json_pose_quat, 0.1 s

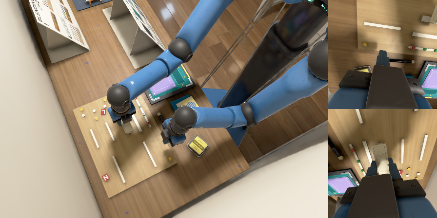R 622 -26 73, 0 0 -100, 100 2 0, 35. L 503 131 76, 21 -1 -98, -4 -100 0, 0. Base. Camera 686 328 1022, -23 -32 -92, -89 45 6
{"right": {"position": [0.622, -0.026, 0.073], "rotation": [0.000, -0.701, -0.713, -0.001], "gripper": 0.035}, "left": {"position": [0.503, 0.131, 0.076], "rotation": [0.004, 0.994, -0.021, 0.105], "gripper": 0.000}, "base": [0.000, 0.000, 0.000]}

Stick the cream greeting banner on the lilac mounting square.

{"right": {"position": [0.623, -0.026, 0.076], "rotation": [0.000, -0.701, -0.713, -0.002], "gripper": 0.029}, "left": {"position": [0.503, 0.131, 0.078]}}
